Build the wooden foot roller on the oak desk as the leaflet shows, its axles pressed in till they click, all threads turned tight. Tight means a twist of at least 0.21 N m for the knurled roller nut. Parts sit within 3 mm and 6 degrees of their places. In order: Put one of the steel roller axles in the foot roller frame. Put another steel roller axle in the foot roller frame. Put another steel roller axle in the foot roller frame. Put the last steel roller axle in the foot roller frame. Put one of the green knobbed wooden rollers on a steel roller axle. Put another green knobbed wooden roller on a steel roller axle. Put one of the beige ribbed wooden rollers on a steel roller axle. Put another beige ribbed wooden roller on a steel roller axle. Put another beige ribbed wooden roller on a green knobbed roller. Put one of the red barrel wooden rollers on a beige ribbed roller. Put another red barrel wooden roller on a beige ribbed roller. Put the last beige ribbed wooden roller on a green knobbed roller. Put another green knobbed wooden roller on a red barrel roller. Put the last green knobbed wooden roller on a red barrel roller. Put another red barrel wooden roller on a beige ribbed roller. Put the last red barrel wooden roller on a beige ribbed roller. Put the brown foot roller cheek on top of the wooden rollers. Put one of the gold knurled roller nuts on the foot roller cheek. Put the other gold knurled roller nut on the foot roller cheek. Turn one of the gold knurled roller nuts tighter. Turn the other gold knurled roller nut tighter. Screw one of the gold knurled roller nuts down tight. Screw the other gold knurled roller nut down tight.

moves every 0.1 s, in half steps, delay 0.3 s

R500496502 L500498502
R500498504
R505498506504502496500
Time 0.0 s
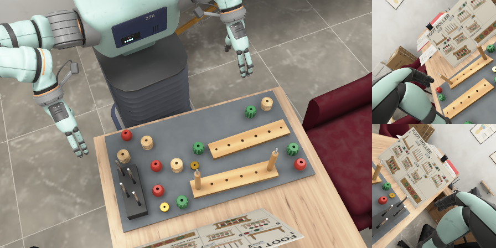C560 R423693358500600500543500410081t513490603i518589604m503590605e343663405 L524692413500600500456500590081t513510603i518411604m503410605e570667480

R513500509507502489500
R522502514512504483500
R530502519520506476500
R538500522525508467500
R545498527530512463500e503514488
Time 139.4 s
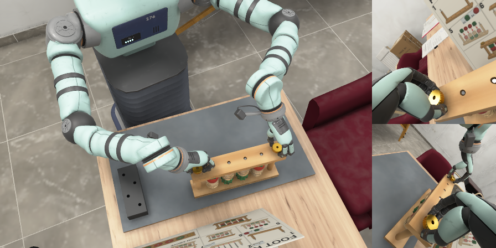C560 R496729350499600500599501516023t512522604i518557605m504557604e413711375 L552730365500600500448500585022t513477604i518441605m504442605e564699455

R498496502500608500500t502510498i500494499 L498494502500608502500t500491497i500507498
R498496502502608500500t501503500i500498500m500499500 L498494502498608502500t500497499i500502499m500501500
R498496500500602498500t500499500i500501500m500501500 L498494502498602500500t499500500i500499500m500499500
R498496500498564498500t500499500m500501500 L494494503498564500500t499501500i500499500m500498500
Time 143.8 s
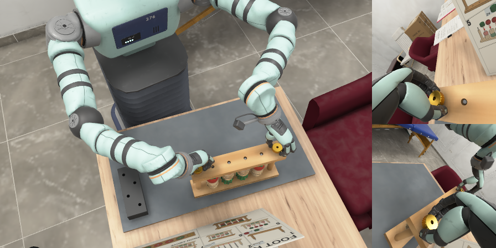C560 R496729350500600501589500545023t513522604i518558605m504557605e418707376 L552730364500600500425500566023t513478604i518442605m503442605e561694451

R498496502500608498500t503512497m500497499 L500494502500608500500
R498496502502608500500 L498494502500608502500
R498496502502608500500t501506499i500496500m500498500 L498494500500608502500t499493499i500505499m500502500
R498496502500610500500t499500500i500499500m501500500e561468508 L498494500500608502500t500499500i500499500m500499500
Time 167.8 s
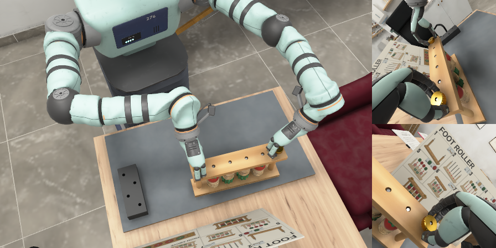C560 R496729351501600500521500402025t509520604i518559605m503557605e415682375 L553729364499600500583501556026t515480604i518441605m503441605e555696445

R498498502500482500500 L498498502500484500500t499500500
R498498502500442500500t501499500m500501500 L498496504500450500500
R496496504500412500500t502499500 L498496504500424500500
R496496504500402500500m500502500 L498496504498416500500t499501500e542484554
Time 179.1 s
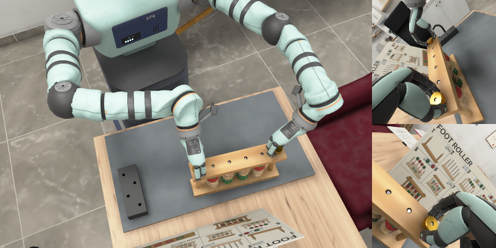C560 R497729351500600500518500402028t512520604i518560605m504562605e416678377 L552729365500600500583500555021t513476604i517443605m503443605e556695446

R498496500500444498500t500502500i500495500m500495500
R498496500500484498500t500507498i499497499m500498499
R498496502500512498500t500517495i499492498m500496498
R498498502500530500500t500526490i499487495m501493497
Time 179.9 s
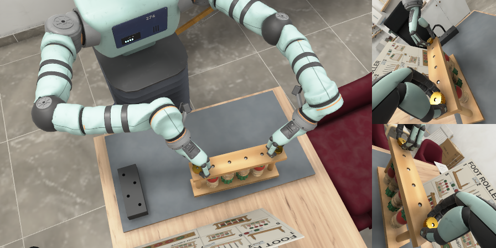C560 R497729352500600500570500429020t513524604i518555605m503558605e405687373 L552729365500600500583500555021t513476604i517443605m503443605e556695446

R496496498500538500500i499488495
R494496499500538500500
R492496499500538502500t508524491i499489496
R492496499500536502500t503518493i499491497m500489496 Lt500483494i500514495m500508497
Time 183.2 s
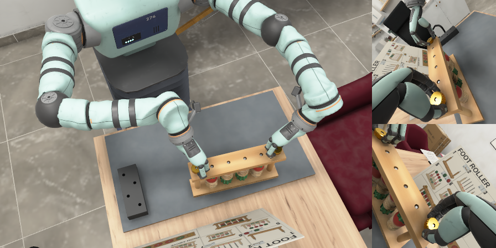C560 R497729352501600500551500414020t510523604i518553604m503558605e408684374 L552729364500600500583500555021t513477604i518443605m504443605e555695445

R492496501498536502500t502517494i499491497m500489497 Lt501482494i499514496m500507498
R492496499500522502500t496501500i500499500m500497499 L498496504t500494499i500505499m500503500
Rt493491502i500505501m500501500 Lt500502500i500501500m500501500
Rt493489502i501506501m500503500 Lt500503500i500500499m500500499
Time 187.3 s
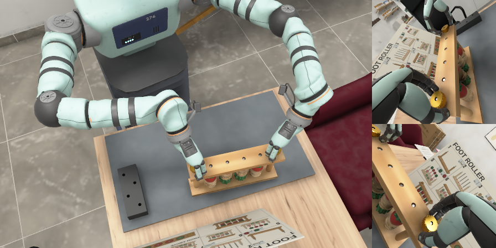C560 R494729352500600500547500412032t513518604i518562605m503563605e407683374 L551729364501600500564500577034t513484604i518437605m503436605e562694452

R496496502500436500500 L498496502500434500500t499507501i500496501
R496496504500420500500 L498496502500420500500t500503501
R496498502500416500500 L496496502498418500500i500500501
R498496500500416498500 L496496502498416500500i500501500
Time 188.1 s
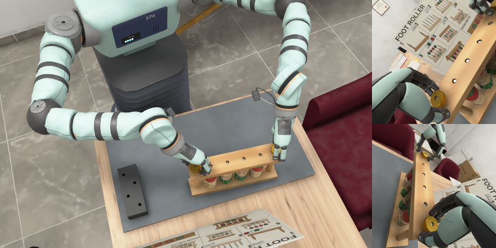C560 R494729352500600500594500466033t513516605i518562605m503562605e400691372 L551729364500600500495500600035t513484605i518437606m503437605e566685460

Rt500499500i500496500m500495500 L498496502500484500500i500501499m500505500
R500498504498496500500m500499500 L498496504500536500500t501495499i499505499m500501500
Rt499509498i500496499m500497499 L498496504500582500500t502484495i499512496m500504498
Rt501521494i499491497m500495498 L498496504500600500500t502476492i499518495m500507497
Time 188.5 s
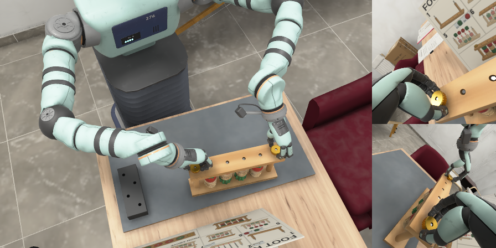C560 R494729352501600501598499519025t514520605i518558605m503557605e405697373 L551729363500600500445500583025t512480605i518442606m503442605e562679455

R498496502t502530489i499486495m501492497 L498496502500600500500t501480493i500516495m500506497
Rm501492497 L498496500498566502500t498494499i500506499m501502500
Ri499485495m501491497 L498496500498524502500t496503501i500499500m501498501
Lt495503500i500498500m501497501
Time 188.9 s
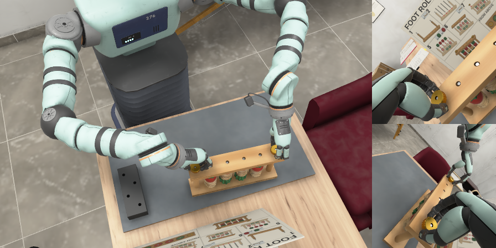C560 R495729352501600500598499521022t514521605i518555605m503555605e405697373 L551729364501600501491499600021t516476604i517442606m503444605e566685459

Rm500490496 Lt496503500i500497500m500497500
Rt501524491i500487495m500491496 Lt498503500i500497500m500497500
Rt500520494i500490497m500492497 Lt499503500i500497500m500497500
Rt501523492i499488496m501492497 L498496502i500499500
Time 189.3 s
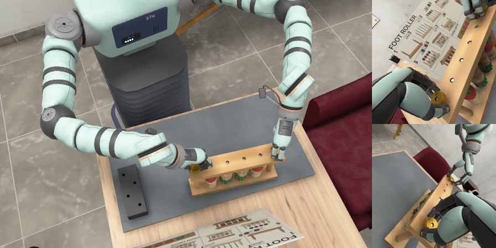C560 R494729352501600500598499521020t514523604i518555605m503556606e405697373 L551729363500600500520500598025t516479605i518440606m503442606e566689459

Rt501526490i499487495m501491496
Rt501527489i499486495 Li500501500
L498498502500496500500t499500500
L500498504500460500500
L500496504500420500500t499497500i500505500m500503500
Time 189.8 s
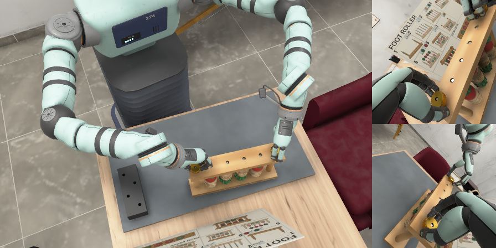C560 R494729352501600500598499521020t514522604i518554605m503556605e406697373 L551729364500600500520500598032t513482605i518438606m503439606e566689459

L498496502500402500500t500494500i500508500m500506500e478452478
L498496502500404498500m500506500
Rt501524492i499488496 L500496502500438498500t500495499i500501499m500506499
Rt500519494i499491497m501492497 L500494502498480498500t501491497i499509497m500503498
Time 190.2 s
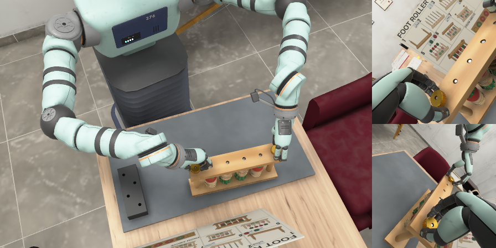C560 R494729352500600500598499521020t514523604i518554605m503556605e405697373 L551729364500600500489499599030t513482605i518439606m503439606e566684459

L498496504500534500500t502480494i499515495m501505497
L498496504502578502500t503472489i499520493m501507496
L500496504500596502500t502474490
Rt501523492i499489496 L498496502498594500500t501480493i500517495m500506498
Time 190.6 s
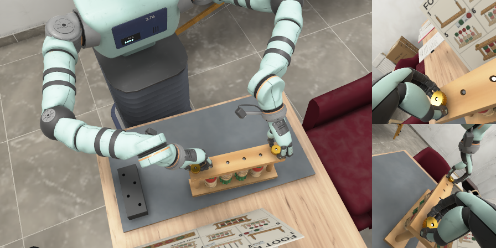C560 R494729352501600500598499521020t514523604i518554605m503556605e406698373 L551729363501600500446501584023t512479605i518443606m503444606e562678455

Rt502525491i499488496m500491497 L496494502498562500500t498493498i500507498m500501500
Rt502528489i499487495 L494496503498524500500t496501500i501500500m500498501
L496496502t496502500i500499500m500497500
Rm501490496 Lt496502500i500498500m500497500
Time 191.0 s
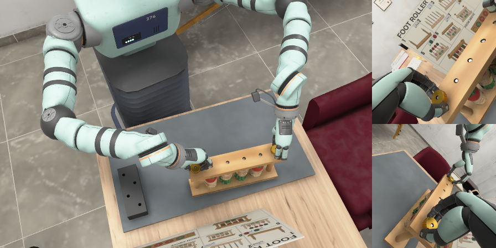C560 R494729352500600500598500521020t514522604i518554605m503556605e405698373 L552729364500600500507500600020t517477604i517442606m503446604e566686460

Rt501524491i499488496m501490496 Lt498502500i500497500m500498500
Rt501519494i499491497m501492497 Lt499502500m500498500
hold
L498496502500496500500
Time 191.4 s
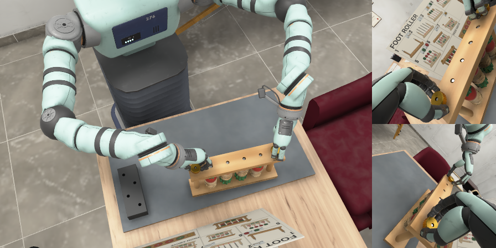C560 R494729352501600500598499521020t514523604i518554605m503556605e405698373 L551729364500600500518500598026t515480604i518441606m503442605e566688460

L498498502502464500500t499501500m501499500
L498498502502426500500t499498500i500504499m501501500
Rt501522493i499489497 L496496502500408498500t499495500i500507499m500504500
Rt501521493i499490497 L498494502498410498500i500506500
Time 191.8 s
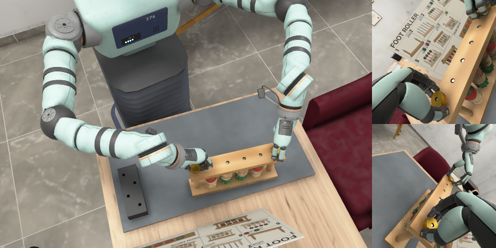C560 R494729352501600500598499521020t514522604i518554605m503556605e405698373 L551729364500600500512500599029t514481604i518439606m503440605e566687460

Rt501519494i499491497 L498494502498442498500t500498500i500499500m500504500
Lt501492498i499505498m500501499
L500496504500510500500t502482494i499512496m500504498
L500496504500528500500t503473490i499518494m500507497e507506507
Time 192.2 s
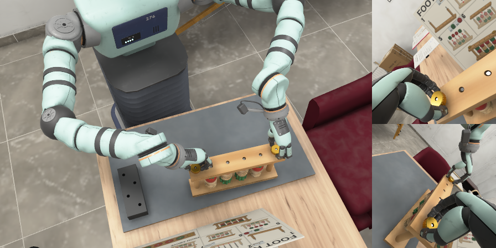C560 R494729352501600500598499521020t514523604i518555605m503556605e406698373 L551729363500600500452500588024t512479605i518442606m503443605e563680457

L500496502500536500500t503475491
L498496502500538500500i499518494m501507498
L498496502500536500500t500476491
R498496502t501521493i500490497 L498496502500536500500
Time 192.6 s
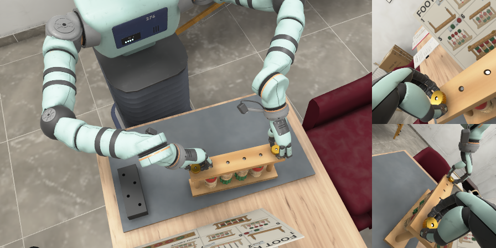C560 R494729352501600500598499521020t514522604i517555605m503556605e406698373 L551729364501600500460500592021t514476604i518442605m503444604e563679457

Rt501523492i500488497m501491497 L496496502500536502500
Rt502526490i499487495m501490496 L496496502500538502500t495476490
Rt502527490i499486495 L498496502500538500500
Rt501519494i499490497m500492497 L498496502498536500500t496481493i499514495m501505498
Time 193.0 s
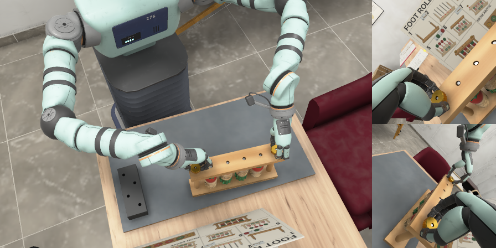C560 R494729352501600500598499521020t514522604i518554605m503556605e405698373 L551729364501600500487500599020t518476604i518442605m503445604e565682459

Rt500507498i500496499m500497499 L500496502498522500500t497493498i499505499m500503499
Rt500499500i500501500m500501500 L500496502500508500500t499501500i500498500m500501500
Rt500499500i500501500 Lt498502500i500498500m500499500
Rt500499500i500501500m500502500 Lt498502500i500498500m500498500
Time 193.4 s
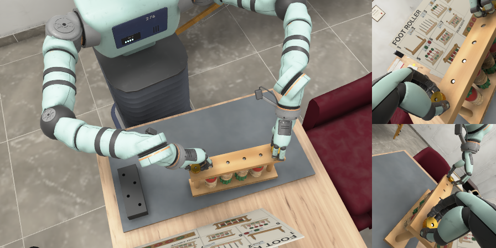C560 R494729352501600500598499521020t514523604i518554605m503556605e405698373 L551729363500600500513500599019t520475604i517444605m503444605e566686460

Rt500498500i500502500m500502500 Lt498502500i500497500m500497500
Rt500495500i500505500m500505500 Lt499503500i500496500m500496500
Rm500504500 Lt499503500i500498500
Rt499498500 Lt498503500i501500500
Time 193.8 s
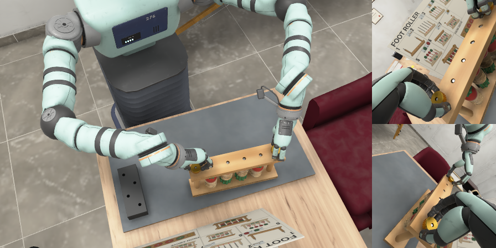C560 R494729352501600500598499521025t513520605i518557605m503558606e406697373 L551729363500600500515500599025t520479604i517441605m502442605e566687459

Ri499502500 Lt496503500i500501500m501499500
Rm501500500 Lt496502500
Lt496501500
Li500499500
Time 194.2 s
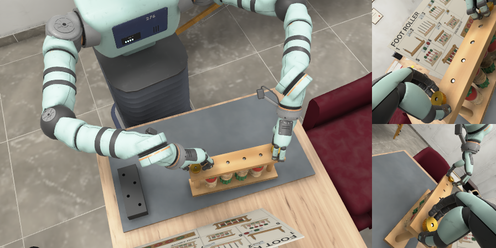C560 R494729352501600500598499521033t513516605i518561605m503563606e406697373 L551729363500600500515500599031t518482604i518438605m502439605e566687459

Lm500499500
hold
L498496502500496500500
R498496500 L498496504500464500500
R498496498t500503500i500498500m500497500 L498498504500428500500t499499500i500501500m500502500
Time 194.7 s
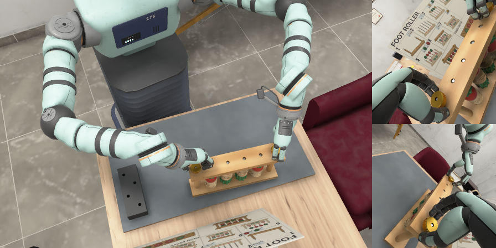C560 R494729352501600500598499521034t513516605i518562605m504563606e406697373 L551729363500600500515500599033t513483604i517438605m503438605e566687459

Rt500506500i500495500m500494500 L498496502500412500500t499496500i500507500m500504500
R496498500 L498494502500414498500i500509500m500504500
Rt500505500i500495500m500494500 L498496502500444498500t500496500i500504500m500504500
Rt500501500i500499500m500499500 Li500498500m500504501
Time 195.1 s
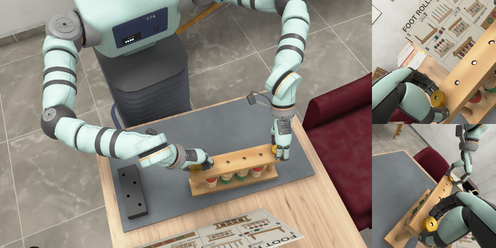C560 R495729351501600500598499521031t513518605i517561605m504561606e406697373 L551730364500600500478500598032t513483604i518438605m503439605e565683460

Rt500509497i500494498m500496498 L500496504500510500500t500502501m500504501
Rt501519494i500487496m500492497 L498496504500528500500t500498500i500505499m500500499e507506507
Rt502526490i499483494m500490496 L498498502500534500500t501489498i499511498m500503498
Rt501519494i499488497m500493498 L498496500500536500500t502484496i499514497m500504498
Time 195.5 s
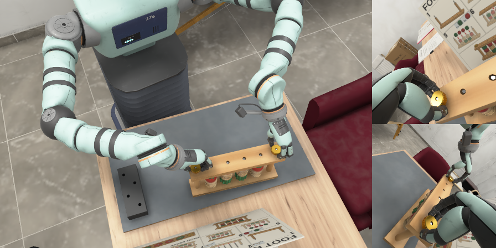C560 R494729351501600500598499521025t513521605i518558605m504558606e406697373 L551729364500600500448500586025t513479604i518440606m503443606e562678455

R498496502t501517495i499490498 L498496502500538500500t501488497i500510498m500503499
L496496502500536500500t501486496i500512497m500503499
Ri500490497 L496496502500536500500t500484495i500514496m501503499
Rt501519494i500489497 L496496502500536502500t499482494i500516495m501504498
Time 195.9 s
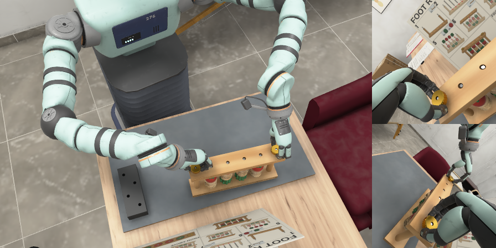C560 R494729351501600500598499521022t513523604i517557605m504557605e406698373 L552729364501600500473500596022t513478604i517442605m503445605e564680458

Rt501522493i500487496m500493497 L496496502500536502500t498479493i500517494m501505498
Rt500515496i500491498m500495498 L496496502500536500500t498482494i500515495
Rt500506498i500497499m500498499 L494496503500524500500t499493498i500506499m500501500
Rt500499500i499500500m500501500 Lt499501500i499499500m500499500
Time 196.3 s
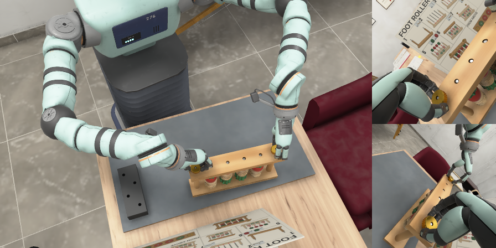C560 R494729351501600500598499521022t514522604i518556605m504557605e406698373 L552729364500600500500500600021t516477604i518442606m503445604e566683460

Rt500499500i499501500m500501500 Lt499501500i499498500m500498500
Rt500499500i500502500m500502500 Lt499502500i499498500m500498500
Rt500498500i500502500m500502500 Lt499502500i500498500m500498500
Rt500496500i500504500m500504500 Lt499504500i500497500m500497500
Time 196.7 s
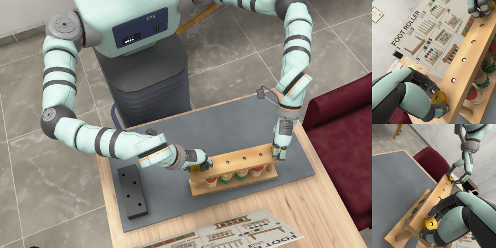C560 R494729351501600500598499521025t513520604i518557605m503558605e406697373 L551729364500600500513500599023t517478604i518441606m503444605e566686460

Lt499502500m500497500
Ri500502500
Lt499501500m500498500
Lt498502500
Rt499500500
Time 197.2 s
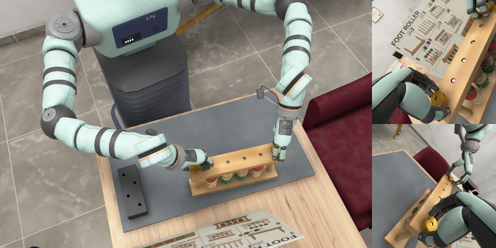C560 R494729351501600500598499521033t513516604i518562605m503562605e406698373 L551729364500600500514500599031t515482604i518437606m503439605e566686460

Li500501500
hold
Lt499500501
L498496502498496500500
L498496502500468500500t499500500
L498498504502434500500
R496496502 L496496502500416498500
L496494500498418498500
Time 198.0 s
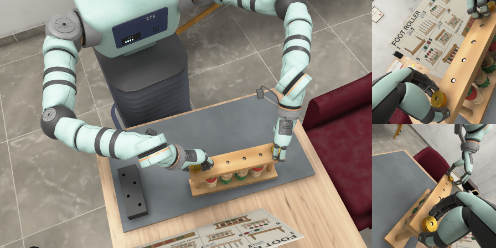C560 R494729351501600500598499521033t512516604i518562605m503562605e406698373 L551729364500600500512500599033t513484605i518438606m503438605e566686460

L498494500498446498500e477480476
L498496502500480500500
hold
Rt500502500i500497500m500497500 Lt500498500i500503500m501501501
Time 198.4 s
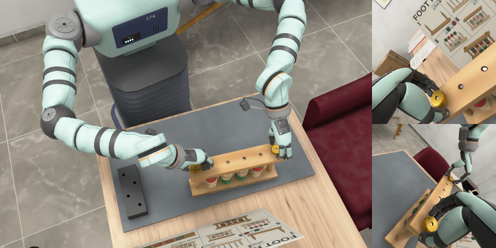C560 R494729351501600500598499521033t512516604i518562605m503562605e406697373 L551729364500600500457500590033t513483604i518438606m503438605e563679457

Rt500505500i500495500m500495500 Lt500495500i500506500m501504501
Rt500505500i500495500m500494500 Li500506500
Rt500505500i500495500m500494500 Lt500495500i500501500m500506500
Rt500504500i500499500m500499500 Lt500498500m500506499
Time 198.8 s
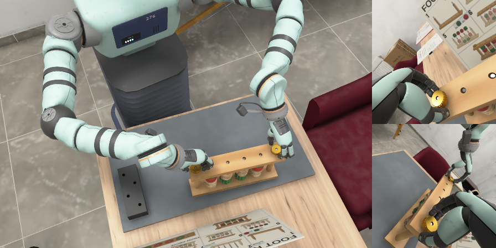C560 R494729351501600500598499521032t513517604i518561605m503562605e406697373 L552729364500600500449500586032t513483604i518439606m503438605e562677456

Rt501508498i500493498m500497498 Lt501491498i500509498m500503499
Rt502519494i499487496m500493497 Lt502481494i500517495m500505497
Rt502523492i499484495m501491497 Lt502479493i499517495m500505497
Rt501518494i499487496m501493498 Lt501482494
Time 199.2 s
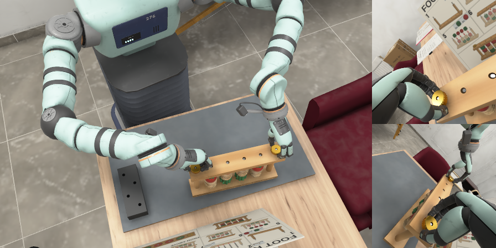C560 R494729351501600500598499521024t513520605i518558606m503557606e406697373 L552729364500600500449500586024t513479605i518440606m504444606e562677456

Lt501481494i499517495m500506498
Lt501480494
Lt502480493
Lt502479492i499518494
L498496502500502500500
L498496502500514500500t502481494i499516495m500505498
L498496502500528500500
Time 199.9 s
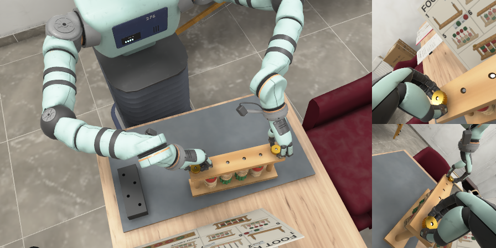C560 R494729351501600500598499521021t513523604i517556605m504557605e406698373 L551729364500600500449500586021t513478604i518443606m503445605e562677456

L498496502500534500500t501480493i499517494
L498496502500534500500t501477492i498519494m501506498
L496496502498522500500t500474490i498520493m501506498
Lt499473489i499521492m501506498
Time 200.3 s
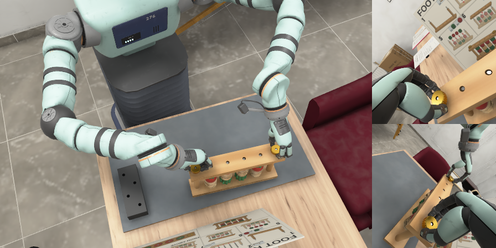C560 R494729351501600500598499521022t513523604i517556605m504557605e406698373 L551729364500600500459500591021t514477604i519443606m503446604e563678457

L496496502500502500500t497474490
Li499522492
hold
Rt500518494i500488496 L496496502500504500500
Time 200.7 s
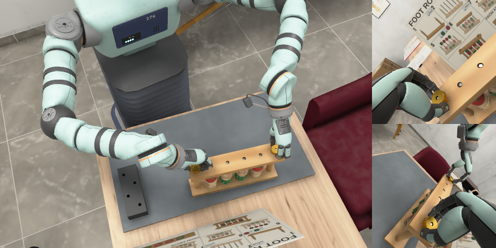C560 R494729351501600500598499521022t513522604i517556605m504557605e405698373 L552729364500600499474501597020t517477604i518443606m503446605e565680459

L496496502500518500500
L496496502500530500500t496474489
Rt500519494i500487496m500493497 L496496502500524500500
Rt500522492i499486495m500492497
Rt500525491i499485495
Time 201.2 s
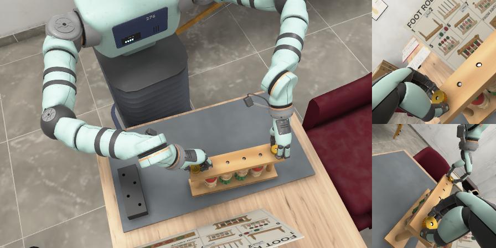C560 R494729351501600500598499521022t513522604i518556605m504557605e406698373 L552729364500600500480500598020t517477604i517443606m503446605e565681459

Rt501526490i499484495m500492497 L494496503500502500500
hold
Rm501491497 L494496501500504500500
L494496501500514500500
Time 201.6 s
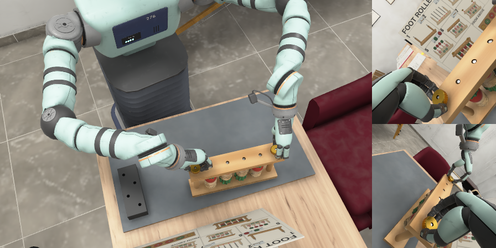C560 R494729351500600500598500521021t513522604i518555605m503556605e405697373 L552729364500600500490500599019t514476604i517442606m503447604e566682460

L494496503500524500500
L494496503500520500500t497475490
hold
hold
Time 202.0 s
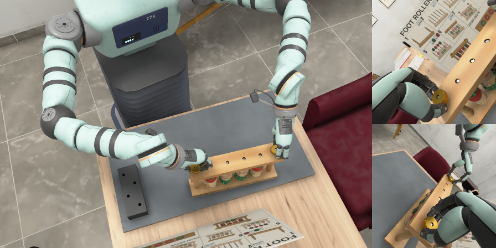C560 R494729351501600500598499521020t513522604i519554605m504556605e405697373 L552729364500600500497500600019t514476604i517442606m503448604e566683460

L496496502500500500500
Lm501503498
hold
hold
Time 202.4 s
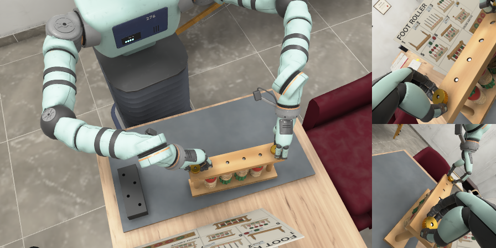C560 R494729351501600500598499521020t513522604i519554605m504556605e405697373 L552729364500600500502501600019t514476604i517442606m503448604e566684460

L498496502500500500500
hold
hold
hold
hold
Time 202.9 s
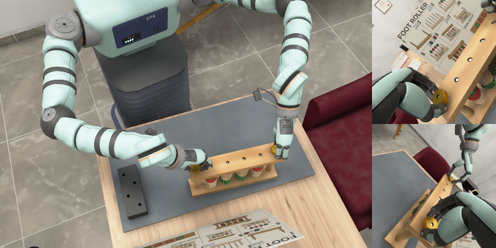C560 R494729351501600500598499521020t513523604i519555605m504556605e405698373 L552729364500600499501501600019t514476604i517442606m503448604e566684460

Rt500513496i499492497m500495498 Lt497487496i500512497m501501500
Rt500501500i500499500m500499500 Lt500499500i500501500m500501500
Rt500499500i500501500m500501500 Lt500501500i500499500m500499500
Rt500499500i500501500m500502500 Lt500501500i500499500m500498500
Rt500499500i500502500m500502500 Lt499502500i500498500m500497500
Rt500498500i500502500m500503500 Lt499502500i500498500m500497500
Rt500496500i499506500m500504500 Lt499505500i500496499m500493500
Rt500497500i499504500 Li500499499m500493500
